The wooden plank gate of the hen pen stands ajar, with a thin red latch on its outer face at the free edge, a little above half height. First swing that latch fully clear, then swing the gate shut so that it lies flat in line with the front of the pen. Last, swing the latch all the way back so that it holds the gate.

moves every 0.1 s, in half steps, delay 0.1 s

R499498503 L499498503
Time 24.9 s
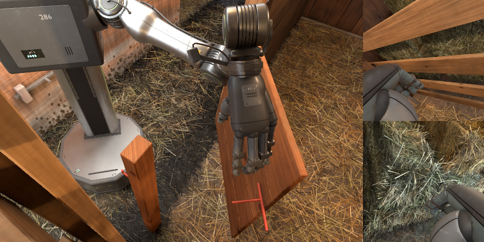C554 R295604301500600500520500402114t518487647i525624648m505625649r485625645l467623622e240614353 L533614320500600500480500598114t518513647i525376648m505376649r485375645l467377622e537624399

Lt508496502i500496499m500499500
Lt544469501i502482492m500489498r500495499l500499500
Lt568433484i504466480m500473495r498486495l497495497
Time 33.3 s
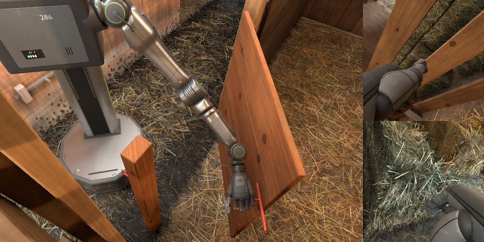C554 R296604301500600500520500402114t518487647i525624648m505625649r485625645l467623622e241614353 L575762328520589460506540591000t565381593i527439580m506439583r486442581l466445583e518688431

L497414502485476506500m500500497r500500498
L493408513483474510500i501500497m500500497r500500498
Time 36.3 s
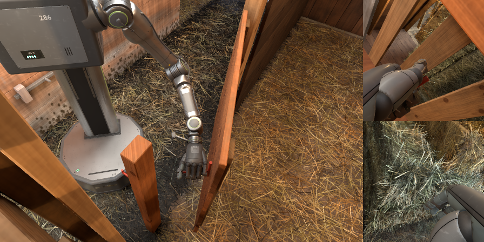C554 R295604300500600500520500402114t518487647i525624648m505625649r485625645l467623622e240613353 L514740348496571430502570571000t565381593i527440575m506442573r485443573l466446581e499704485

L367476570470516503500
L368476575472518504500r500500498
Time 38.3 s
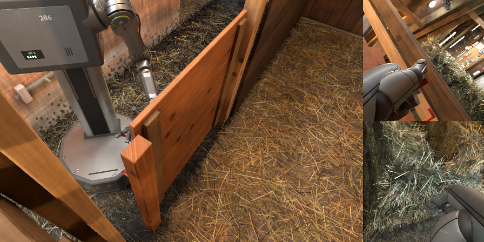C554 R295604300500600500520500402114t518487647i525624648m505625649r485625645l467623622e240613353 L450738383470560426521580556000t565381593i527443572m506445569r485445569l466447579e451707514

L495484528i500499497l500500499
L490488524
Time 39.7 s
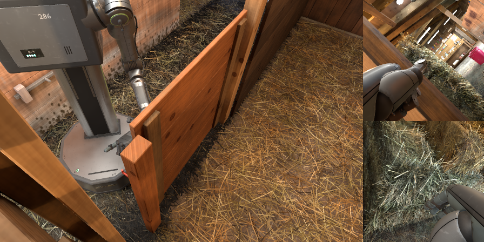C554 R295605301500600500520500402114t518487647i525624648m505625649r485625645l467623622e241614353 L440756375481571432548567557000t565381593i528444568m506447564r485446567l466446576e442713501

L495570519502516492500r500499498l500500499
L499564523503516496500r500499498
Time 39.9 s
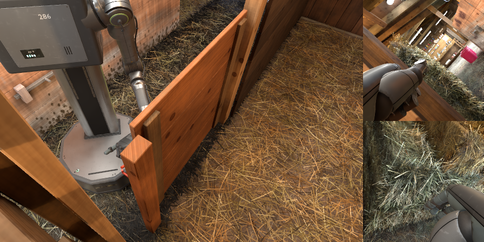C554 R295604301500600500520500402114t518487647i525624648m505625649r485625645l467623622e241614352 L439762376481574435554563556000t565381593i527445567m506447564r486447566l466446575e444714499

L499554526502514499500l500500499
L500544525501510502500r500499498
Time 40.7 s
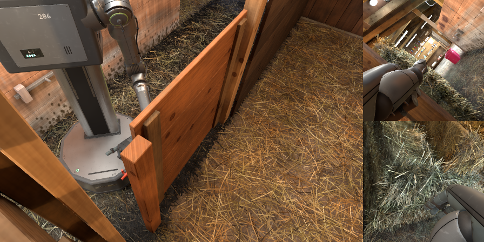C554 R295604301500600500520500402114t518487647i525624648m505625649r485625645l467623622e241614352 L439769379480578440562557554000t565381593i527445567m506447564r485448564l465445574e446714498

Lr500499498l500500499
L500512512i500500499m501500500r500500501l500500501
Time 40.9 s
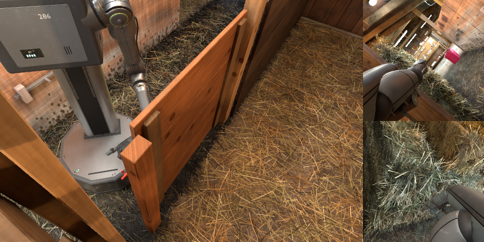C554 R295604301500600500520500402114t518487647i525624648m505625649r485625645l467623622e241614352 L439769379480578441562557554000t565381593i527445567m506447564r485448564l465445574e446714498

L496504509t504501501i499501519m500502522r501501522l500498511
L494496506t509503502i499483547m500484552r500482551l499487526
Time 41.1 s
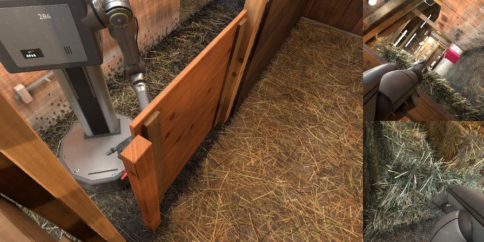C554 R295604301500600500520500402114t518487647i525624648m505625649r485625645l467623622e241614352 L439769380480578441562557554000t565381593i527446569m506449567r485449568l465445577e446714498

L489486501t510504502i500461555m499453565r499463554l497475531
L486476496t508504501i501460538r498463538l496473523
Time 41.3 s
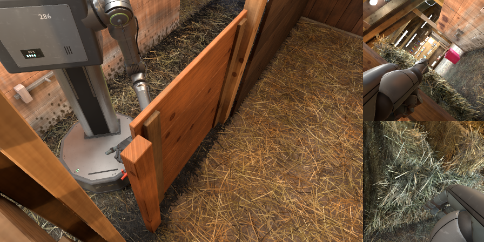C554 R295604301500600500520500402114t518487647i525624648m505625649r485625645l467623622e241614352 L438769380479577440561558554000t573384595i526433611m506436614r486436611l465434599e445714499

L480464488494498506500r499477514l497480511
R499498503 L478452489i501489502m500488503r499488505l499494502
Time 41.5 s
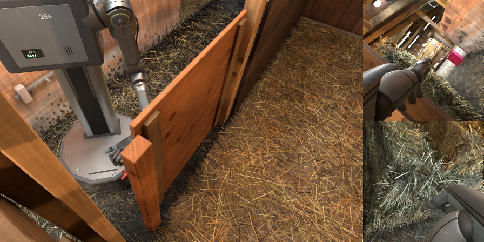C554 R295604301500600500520500402114t518487647i525624648m505625649r485625645l467623622e241614353 L437766379478576439559560553000t576386595i527409624m505404632r485414624l462417609e444714499

L477438499r500493502l500501499
L478424517498502501500
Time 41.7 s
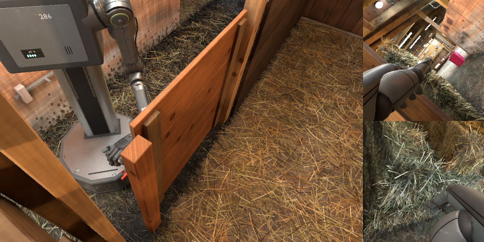C554 R295604301500600500520500402114t518487647i525624648m505625649r485625645l467623622e241614353 L435761378478576438559561553000t577386595i528405624m506401632r484409626l462417609e441714499

L476410539498504501500
L477402557498506501500
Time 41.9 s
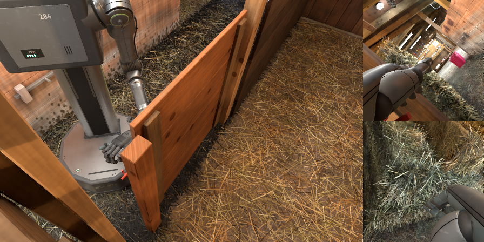C554 R295604301500600500520500402114t518487647i525624648m505625649r485625645l467623622e241614353 L433754381477575438559561552000t577386595i528404624m506400632r484407626l462418608e439712502

L477400568500508500500
L471404576501510502500
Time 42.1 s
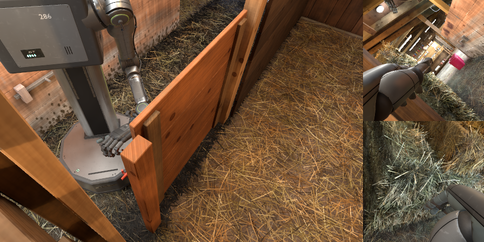C554 R295604301500600500520500402114t518487647i525624648m505625649r485625645l467623622e241614352 L431746386476575439560561551000t577386595i528404624m506400632r485407626l462418608e436710508

L462416583501514502500
L454430590499516503500
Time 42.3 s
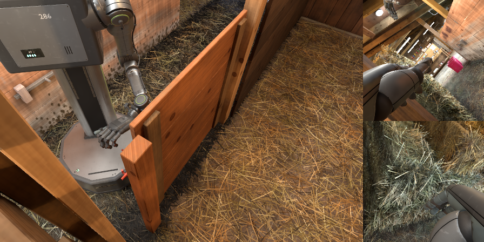C554 R295604301500600500520500402114t518487647i525624648m505625649r485625645l467623622e241614352 L428738393474576440562561550000t577386595i528404624m506400632r485407626l462418608e434707513

L448438596498520501500
L446444595498520501500
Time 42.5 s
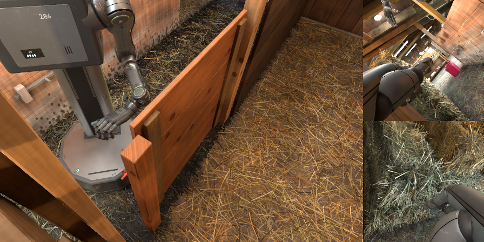C554 R295604301500600500520500402114t518487647i525624648m505625649r485625645l467623622e241614352 L423733400471575441564561546000t577386595i528404624m506400632r485407626l462418608e430703519

L450448590500520500500
L456454580501518502500
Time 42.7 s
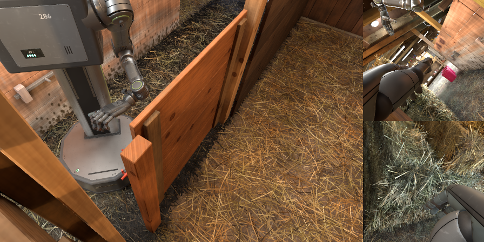C554 R295604301500600500520500402114t518487647i525624648m505625649r485625645l467623622e241614352 L418728408468575443567561543000t577386595i528404624m506400632r485407626l462418608e425699523

R501498502 L465462568501516502500
L472472552499512503500
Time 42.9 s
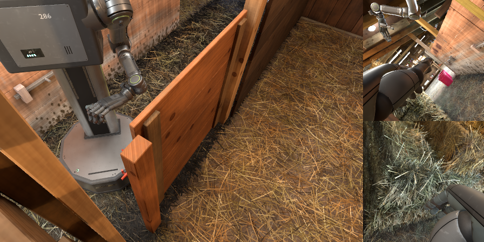C554 R295604301500600500520500402114t518487647i525624648m505625649r485625645l467623622e241614352 L415725414466576444569561540000t577386595i528404624m506400632r485407626l462418608e422695527

L484482532
hold
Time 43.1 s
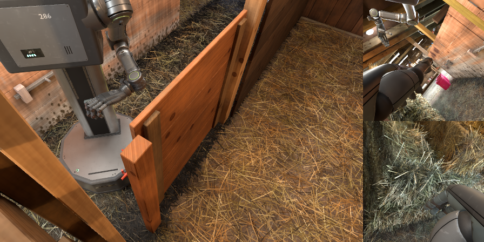C554 R295604301500600500520500402114t518487647i525624648m505625649r485625645l467623622e241614352 L413723418464575445570561538000t577386595i528404624m506400632r485407626l462418608e420693529

hold
hold
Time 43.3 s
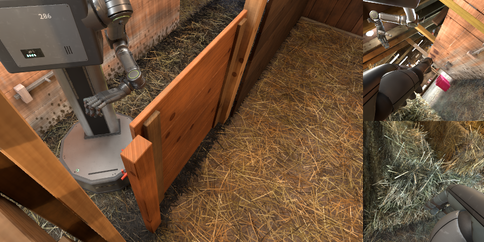C554 R295604301500600500520500402114t518487647i525624648m505625649r485625645l467623622e241614352 L413723418464575445570561537000t577386595i528404624m506400632r485407626l462418608e420693529

hold
hold
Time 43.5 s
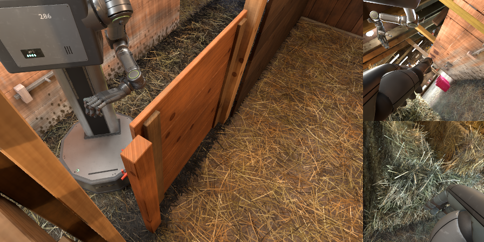C554 R295604301500600500520500402114t518487647i525624648m505625649r485625645l467623622e241614352 L413723418463575445570561537000t577386595i528404624m506400632r485407626l462418608e420693529

hold
L504502503
L504504503
hold
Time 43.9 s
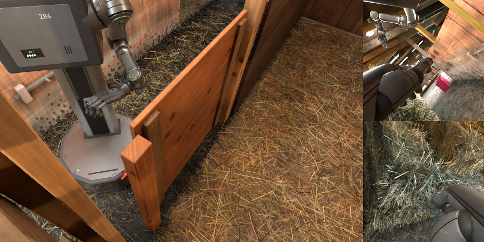C554 R295604301500600500520500402114t518487647i525624648m505625649r485625645l467623622e241614352 L413723418463575445570561537000t577386595i528404624m506400632r485407626l462418608e420693529

hold
hold
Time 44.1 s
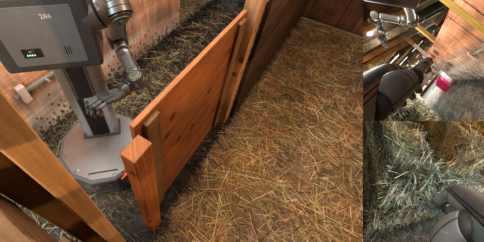C554 R295604301500600500520500402114t518487647i525624648m505625649r485625645l467623622e241614352 L413723418463575445569561537000t577386595i528404624m506400632r485407626l462418608e420693529

hold
hold
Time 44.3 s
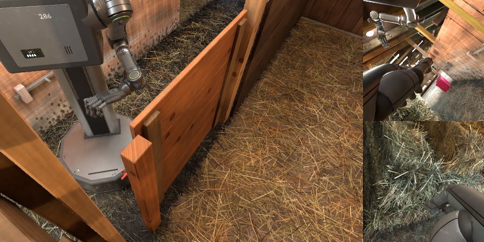C554 R295604301500600500520500402114t518487647i525624648m505625649r485625645l467623622e241614352 L413723418463575445570561537000t577386595i528404624m506400632r485407626l462418608e420693529

hold
hold
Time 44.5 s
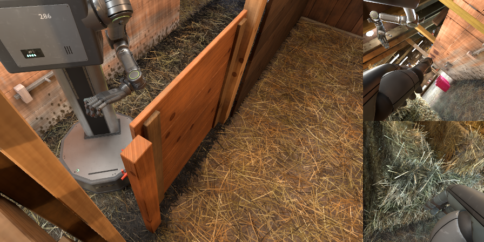C554 R295604301500600500520500402114t518487647i525624648m505625649r485625645l467623622e241614352 L413723418463575445570561537000t577386595i528404624m506400632r485407626l462418608e420693529

hold
hold
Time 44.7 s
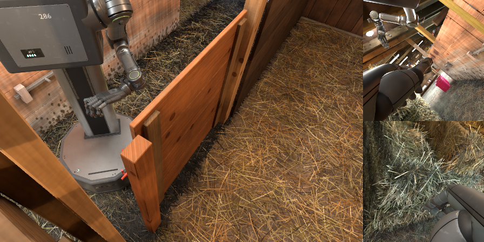C554 R295604301500600500520500402114t518487647i525624648m505625649r485625645l467623622e241614352 L413723418463575445570561537000t577386595i528404624m506400632r485407626l462418608e420693529

hold
hold
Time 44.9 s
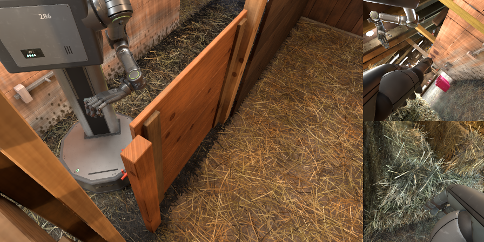C554 R295604301500600500520500402114t518487647i525624648m505625649r485625645l467623622e241614352 L413723418463575445570561537000t577386595i528404624m506400632r485407626l462418608e420693529

done
